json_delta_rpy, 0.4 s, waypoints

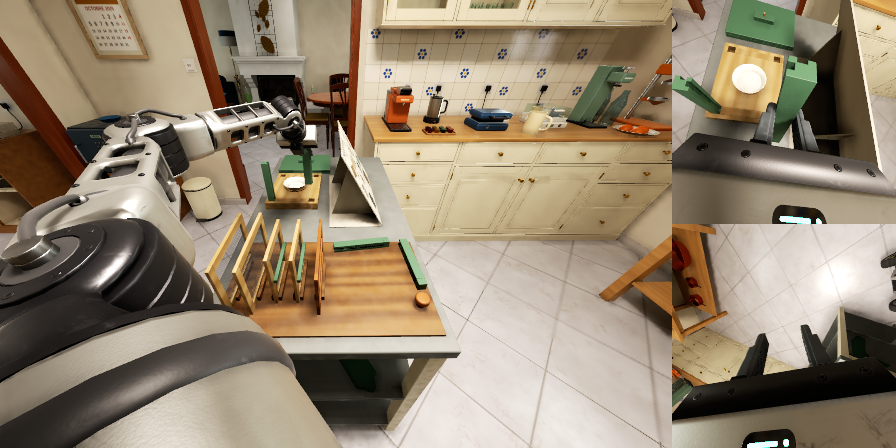R 407 -333 364, 36 -11 -93, -88 27 -38, 46. L 523 662 246, 56 45 -70, 66 -75 6, 23. Base. Head 47 38. Camera 99 63 514, 54 57 -62, 73 -68 0

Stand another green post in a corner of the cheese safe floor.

{"right": {"position": {"x": 0.0, "y": 0.0, "z": 0.2}}, "left": {"position": {"x": 24.7, "y": 48.9, "z": -67.3}, "rotation": {"roll": -0.2, "pitch": -7.1, "yaw": 5.5}, "grip": 0.00}, "base": {"forward": -0.2, "left": 0.0, "turn_left": 0.0}, "head": {"pan": -0.1, "tilt": 0.0}}
